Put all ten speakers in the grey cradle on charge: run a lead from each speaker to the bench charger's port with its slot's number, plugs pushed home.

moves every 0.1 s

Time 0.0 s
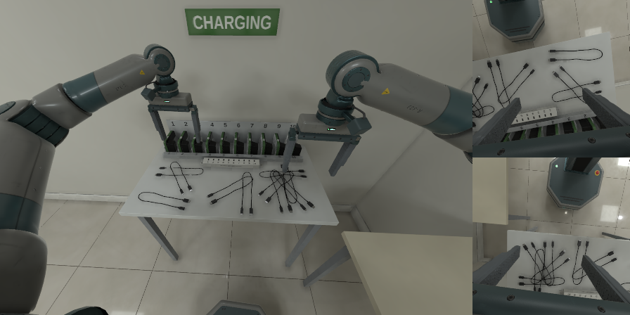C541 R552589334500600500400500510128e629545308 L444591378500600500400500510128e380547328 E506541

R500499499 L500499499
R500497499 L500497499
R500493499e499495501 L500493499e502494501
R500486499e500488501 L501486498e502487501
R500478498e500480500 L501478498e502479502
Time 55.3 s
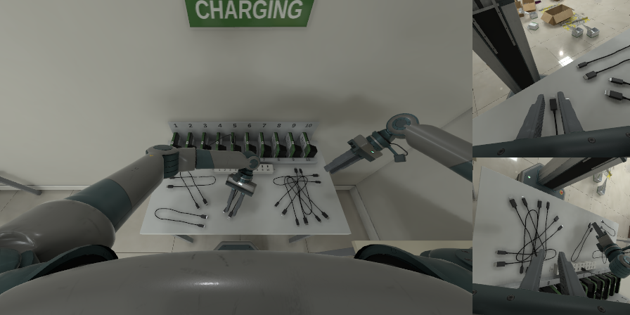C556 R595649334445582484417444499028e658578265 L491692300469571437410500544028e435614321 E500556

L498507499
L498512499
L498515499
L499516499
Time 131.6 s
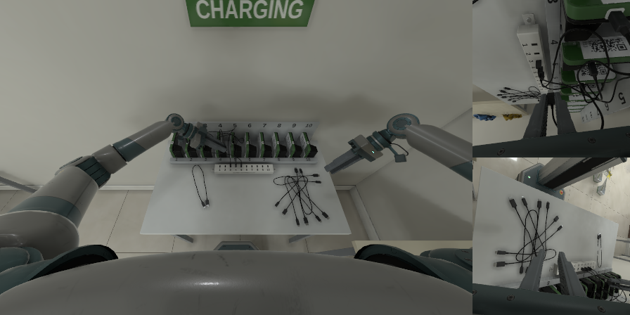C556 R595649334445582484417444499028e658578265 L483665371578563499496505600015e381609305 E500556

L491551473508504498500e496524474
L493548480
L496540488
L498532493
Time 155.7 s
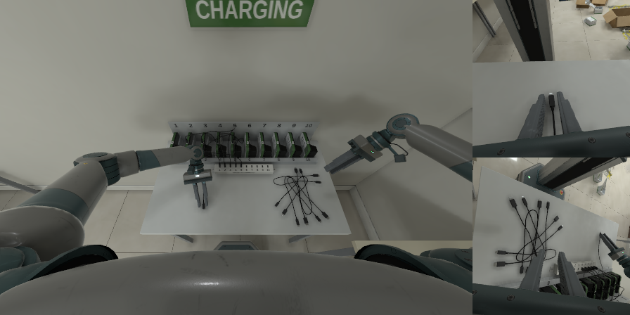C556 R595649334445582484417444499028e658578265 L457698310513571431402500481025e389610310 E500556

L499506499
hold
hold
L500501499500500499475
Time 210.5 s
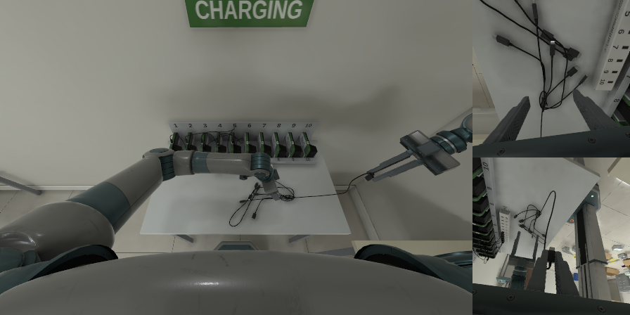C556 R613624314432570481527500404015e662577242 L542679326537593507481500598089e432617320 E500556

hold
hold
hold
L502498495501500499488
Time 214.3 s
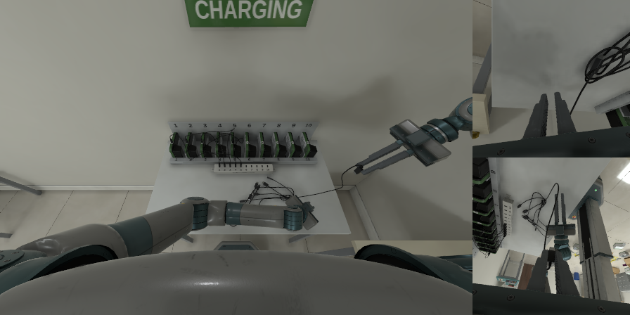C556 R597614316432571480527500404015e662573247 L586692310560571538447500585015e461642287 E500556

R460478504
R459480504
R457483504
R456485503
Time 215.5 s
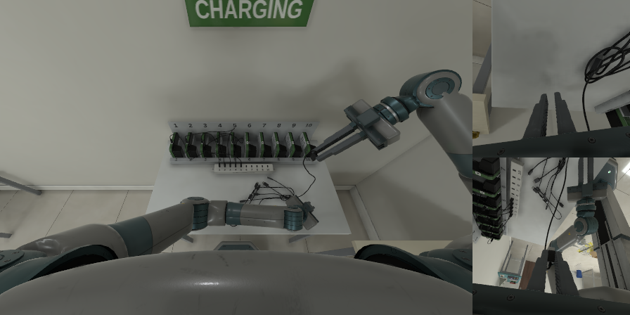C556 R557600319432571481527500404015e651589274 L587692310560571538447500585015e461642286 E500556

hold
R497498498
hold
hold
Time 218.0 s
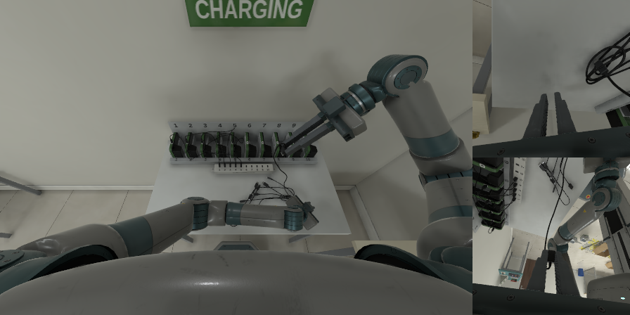C556 R533593319432570481527500404015e637594296 L587692310560571538447500585015e461642286 E500556

hold
hold
hold
hold
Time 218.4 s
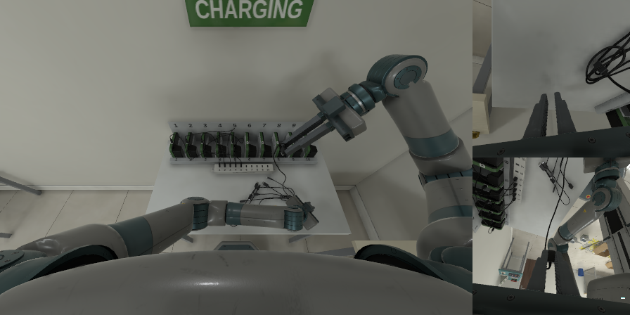C556 R532593319432570481527500404015e637594296 L587692310560571538447500585015e461642286 E500556

hold
hold
hold
hold
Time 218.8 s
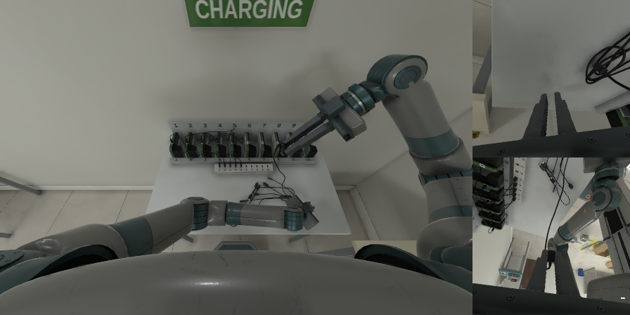C556 R532593319432570481527500404015e636594296 L587692310560571538447500585015e461642286 E500556

hold
R499496498
R499493498
R500487498
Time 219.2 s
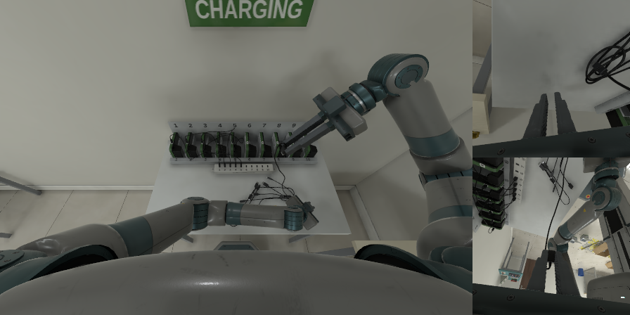C556 R533592319432570481527500404015e637594296 L587692310560571538447500585015e461642286 E500556

R500481498
R501475497
R501472497
R501470497
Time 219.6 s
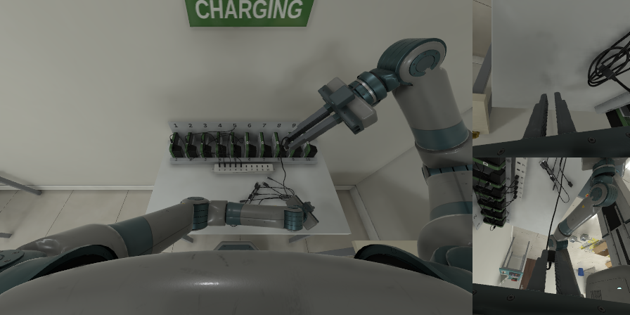C556 R533584319432571481527500404015e636589299 L587692310560571538447500585015e461642286 E500556

R502469497
R502468497
R502469497
R501471497
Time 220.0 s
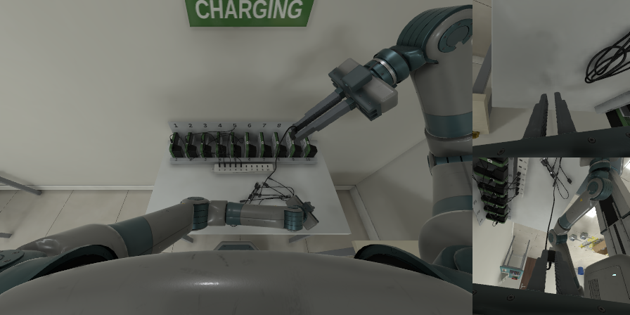C556 R534575319432571481527500404015e636583303 L587692310560571538447500585015e461642286 E500556

R500475497
R500481498
R500487498
hold
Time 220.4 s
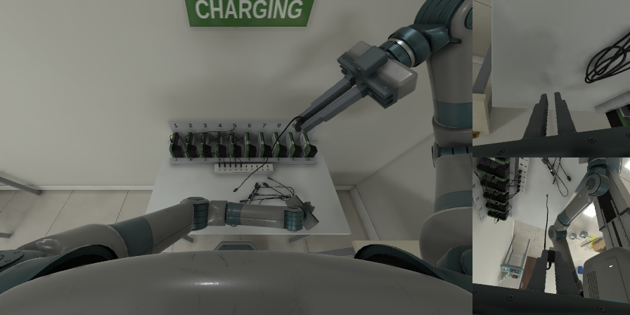C556 R535567318432570481527500404015e636578306 L587692310560571538447500585015e461642286 E500556

R499496498
hold
hold
hold
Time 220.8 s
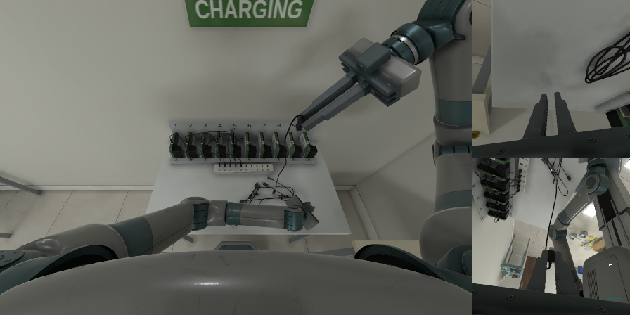C556 R535566318432570481527500404015e635578306 L587692310560571538447500585015e461642286 E500556

hold
hold
hold
hold
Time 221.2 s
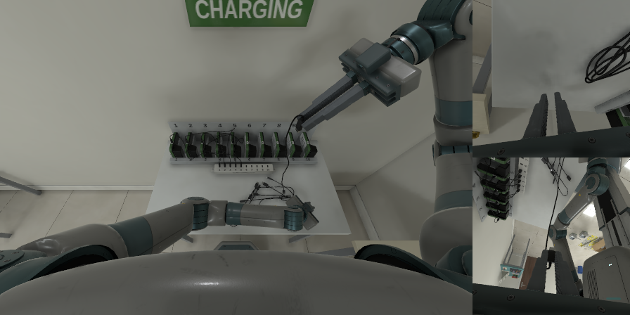C556 R535566318432570481527500404015e635578306 L587692310560571538447500585015e461642286 E500556

hold
hold
hold
hold
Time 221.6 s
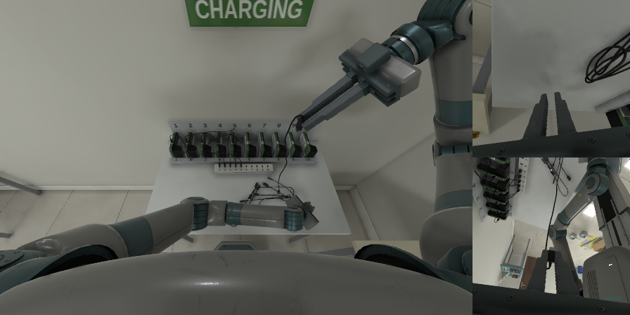C556 R535566318432570481527500404015e635578306 L587692310560571538447500585015e461642286 E500556

hold
hold
hold
hold
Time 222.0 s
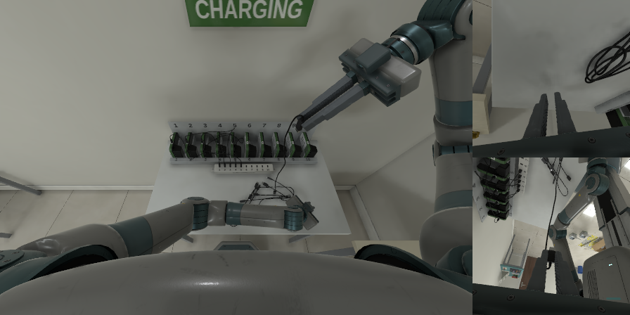C556 R535566318432570481527500404015e635578306 L587692310560571538447500585015e461642286 E500556

hold
hold
hold
hold
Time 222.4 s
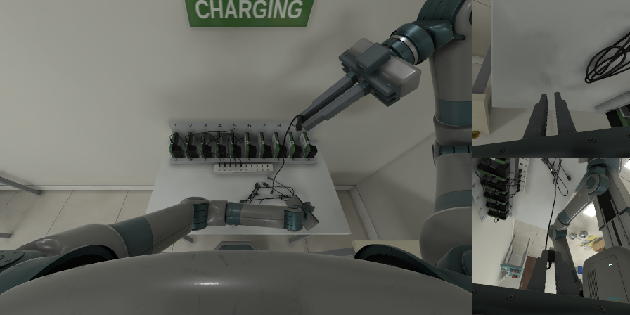C556 R535566318432570481527500404015e635578306 L587692310560571538447500585015e461642286 E500556

hold
hold
hold
hold
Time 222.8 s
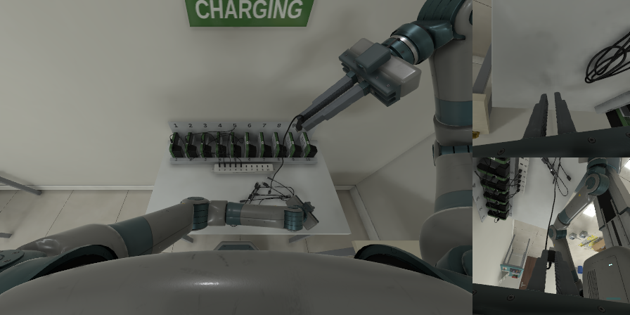C556 R535566318432570481527500404015e635578306 L587692310560571538447500585015e461642286 E500556

hold
hold
hold
hold
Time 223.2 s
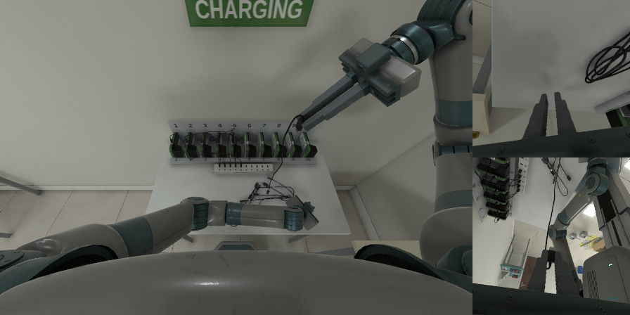C556 R535566318432570481527500404015e635578306 L587692310560571538447500585015e461642286 E500556

hold
hold
hold
hold
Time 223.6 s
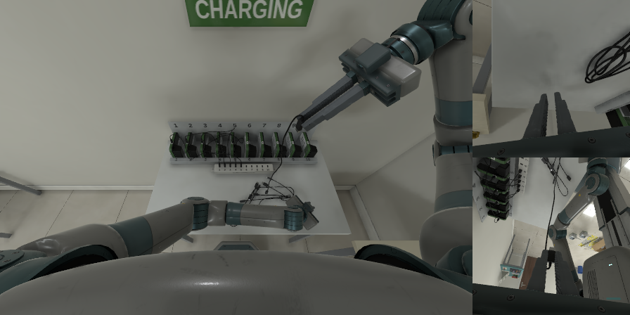C556 R535566318432570481527500404015e635578306 L587692310560571538447500585015e461642286 E500556

hold
hold
hold
hold
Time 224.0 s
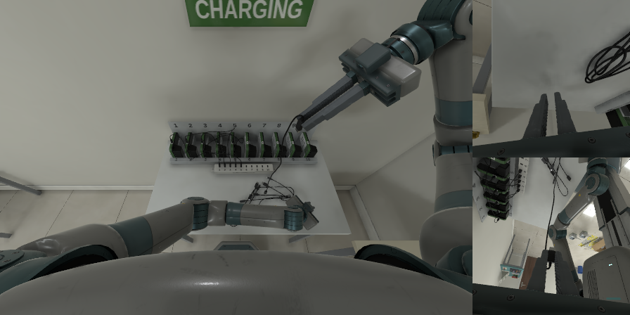C556 R535566318432570481527500404015e635578306 L587692310560571538447500585015e461642286 E500556

hold
hold
hold
hold
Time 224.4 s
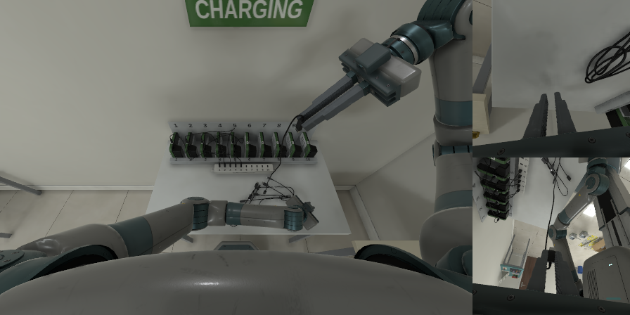C556 R535566318432570481527500404015e635578306 L587692310560571538447500585015e461642286 E500556

hold
hold
hold
hold
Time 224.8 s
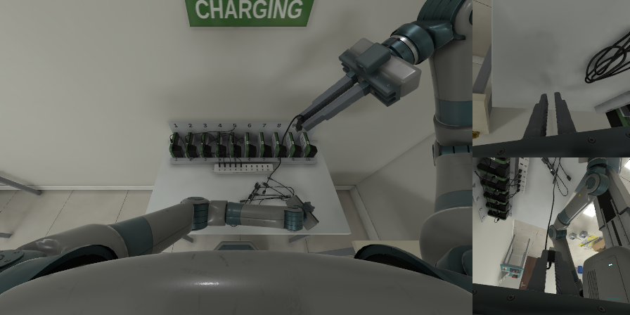C556 R535566318432570481527500404015e635578306 L587692310560571538447500585015e461642286 E500556

hold
hold
hold
hold
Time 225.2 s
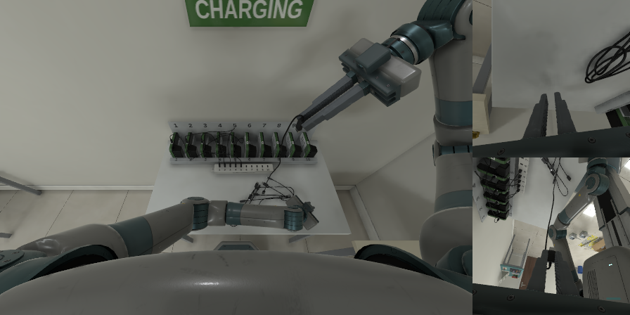C556 R535566318432570481527500404015e635578306 L587692310560571538447500585015e461642286 E500556

hold
hold
hold
hold
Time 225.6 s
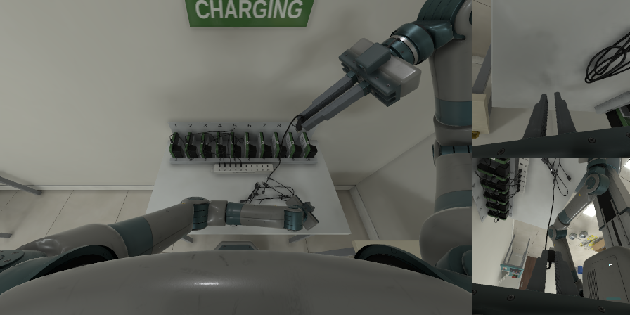C556 R535566318432570481527500404015e635578306 L587692310560571538447500585015e461642286 E500556

hold
hold
hold
L494497497500500501500
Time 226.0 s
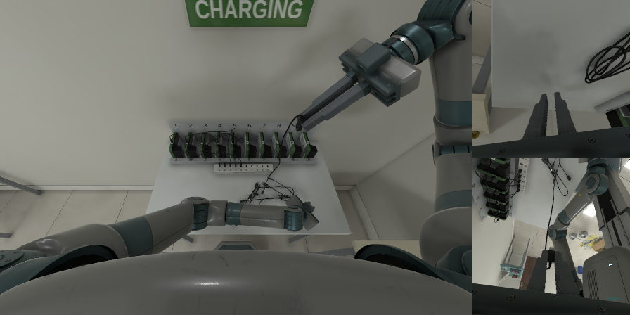C556 R535566318432570481527500404015e635578306 L587692310560571538447500585015e461642286 E500556

L486494494500501502500
L473489489499503503500
L461485485498504504500e469498514
L450481481497505505500e460496517
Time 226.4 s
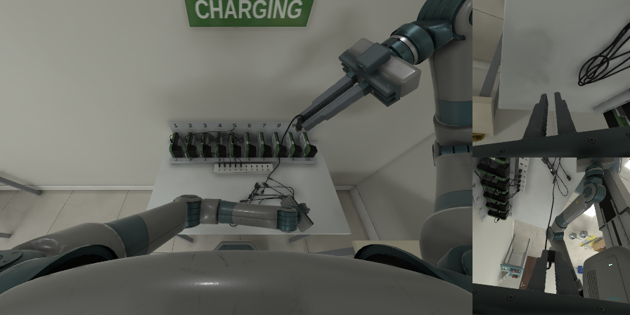C556 R535566318432570481527500404015e635578306 L577688306558573535449499586015e455642288 E500556

L441479479496505507500e456494519
L436480482493503508500e456493518
L433482487490500510500e458491517
L432486495486495512500e463490516
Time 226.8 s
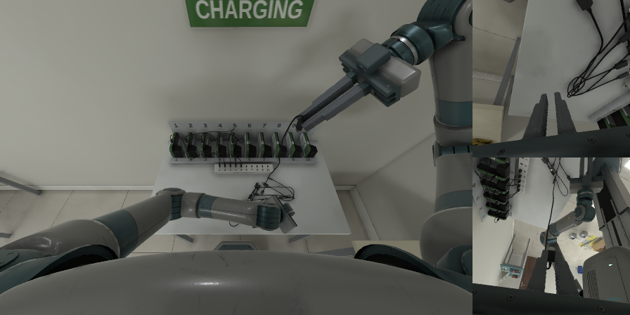C556 R535566318432570481527500404015e636578306 L556682300552581527451503587015e440640294 E500556

L430489502483491514500e467489515
L429492508482487516500e471489515
L428493511482484517500e474488514
L427493512482483518500
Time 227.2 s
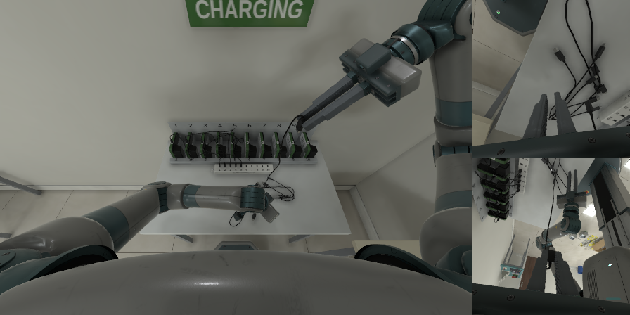C556 R535566318432570481527500404015e636578306 L532679303533593515437510577015e428637298 E500556

L427493513483482519500
L427494513484481520500e478486513
L428494512486481520500e475476523
L428492513487482518500e465462533
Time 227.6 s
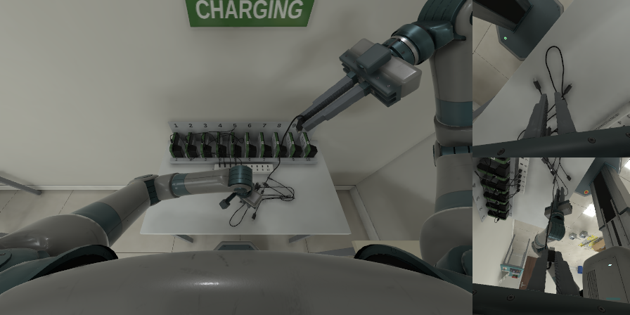C556 R535566318432570481527500404015e636578306 L510678307513599503422509562015e419632302 E500556

L428489514489483513504e453452534
L428485516491484506500e439456519
L429482516493486500504e427465499
L430480516494487494500e418470481
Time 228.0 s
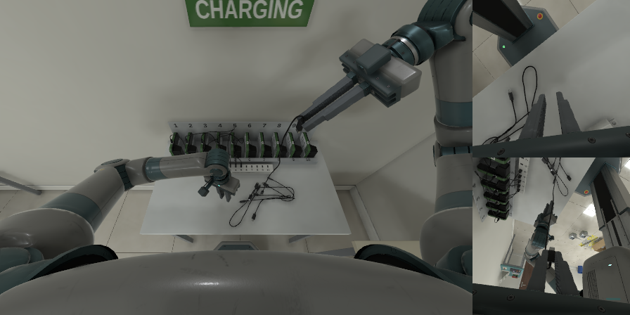C556 R535566318431570481527500404015e636578305 L483672312505600492410508543023e399618308 E500556

L432478516496488490504
L432477516496488487500
L433477516496488487500
L432477517496489487500
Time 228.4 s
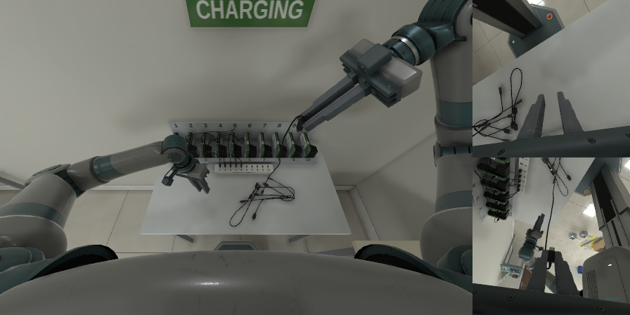C556 R536566318432570481527500404015e637578306 L460665318521597489407523529027e370607296 E500556

L433477517495489487500
L433477518495489487500
L434477517495489487500
L434477517494489487500
